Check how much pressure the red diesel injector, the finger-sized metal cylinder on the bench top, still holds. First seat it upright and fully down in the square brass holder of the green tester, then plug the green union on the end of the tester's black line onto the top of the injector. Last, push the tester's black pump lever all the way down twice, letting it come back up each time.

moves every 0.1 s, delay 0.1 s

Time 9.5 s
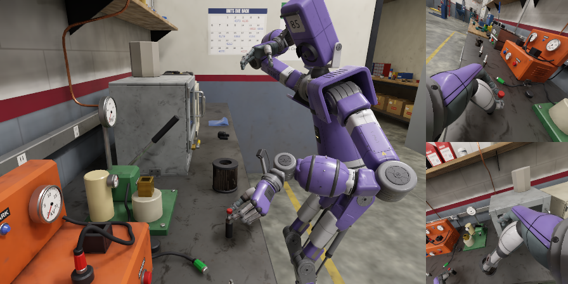C519 R544511533472565429406496533096t515488623i521606624m504606625r487607622e561507627 L512610414418557500499500600007t515470624i516440626m506456575r490460566e623586417

Lt501497499i501505498m500500499
Lt501492498i502509497m500500497r500500498
Lt501488496i502514495r500500497
Li502512496m500500497r500500497
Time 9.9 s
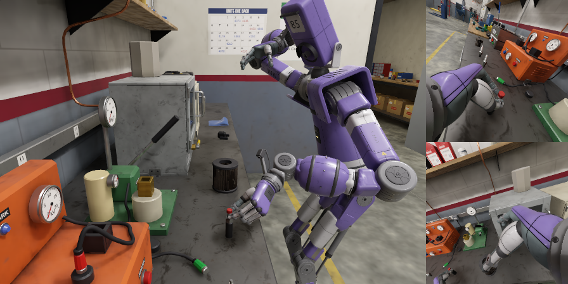C519 R544511533472565429406496533096t515488623i521606624m504606625r487607622e561507627 L512610414418557500499500600005t515469624i516442625m506456573r490460565e623586417

L500499500t501487496i502513496m500500497r500500497e499496497
L499491500m500500497r500500497
L497482501m500500497r500500497
L493474502
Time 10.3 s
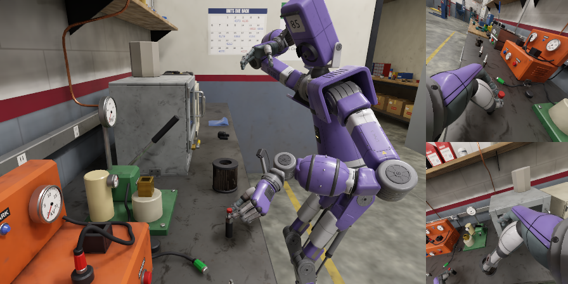C519 R544511533472565429406496533096t515488623i521606624m504606625r487607622e561507627 L512609414418557500499500600004t515468624i516443626m506456570r490460561e622584416

L490470503m500500497r500499497e485491491
L490473502e484490491
L492481502m500500497r500499498
L496489501
